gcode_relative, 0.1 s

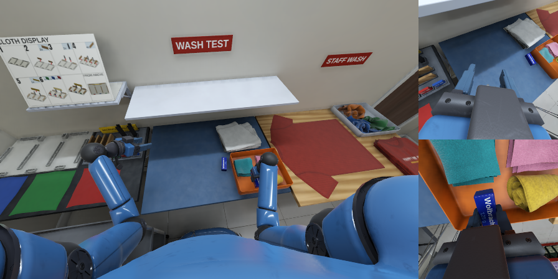R 403 -322 870, -1 1 -100, 3 -100 -1, 36. L 565 278 1095, 61 -48 -62, -62 -79 0, 58. Base. Head -6 52. Camera 105 -8 1671, 61 -7 -79, -11 -99 0

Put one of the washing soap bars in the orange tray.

T1 G91 G1 X0.3 Y-0.3 Z-6.2 A0.0 B0.0 C0.0 S32.5
